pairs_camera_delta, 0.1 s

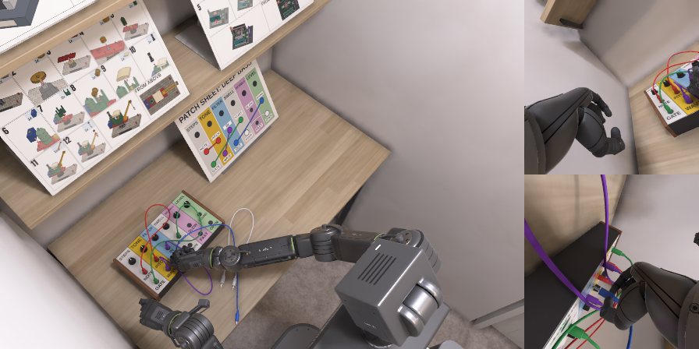R -278 246 1339, -70 -42 58, -70 57 -42, 1, tips 16 29 90, 16 47 91, 6 38 52, -9 36 46, -19 35 43. L -295 370 1135, -36 34 87, 82 55 12, 12, tips 14 -22 90, 14 -57 92, 5 -37 62, -8 -34 55, -18 -33 50. Base. Camera 2187, 6 -51 -86

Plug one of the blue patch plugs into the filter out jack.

R: position x=+2 y=-1 z=-3 rotation rx=+0.1 ry=+0.0 rz=+0.0 grip=-1 thumb thumb_x=+1 thumb_y=+8 thumb_z=-4 index index_x=+2 index_y=-8 index_z=-5 middle middle_x=+0 middle_y=+0 middle_z=-1 ring ring_x=+0 ring_y=+0 ring_z=+0 little little_x=+0 little_y=+0 little_z=-1 | L: position x=+0 y=+0 z=+0 thumb thumb_x=-1 thumb_y=+0 thumb_z=+0 index index_x=+0 index_y=+0 index_z=+0 middle middle_x=+0 middle_y=+0 middle_z=+0 ring ring_x=+0 ring_y=+0 ring_z=+0 little little_x=+0 little_y=+0 little_z=+0 | base forward=+0 left=+0 turn_left=+0.0
